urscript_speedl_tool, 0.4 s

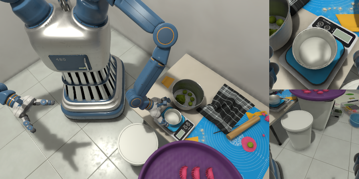R -430 776 299, 85 37 -38, -42 4 -91, 115, tips 0 -72 116, 15 70 117, -15 70 117. L 161 894 361, 76 64 -6, -8 0 -100, 105, tips 0 65 116, 16 -63 117, -15 -63 118. Camera 1022, 0 87 49, 100 0 0

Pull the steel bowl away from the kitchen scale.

speedl(in_tool([0.000, 0.000, 0.000, 0.00, 0.00, 0.00]), a=5) # right
rq_move(0) # right
set_thumb([0.000, 0.000, 0.000]) # right
set_index([0.000, 0.000, 0.000]) # right
set_middle([0.000, 0.000, 0.000]) # right
speedl(in_tool([0.007, -0.012, -0.001, 0.00, -0.02, -0.04]), a=5) # left
rq_move(27) # left
set_thumb([0.000, -0.007, 0.000]) # left
set_index([0.000, 0.006, 0.000]) # left
set_middle([-0.001, 0.005, -0.001]) # left
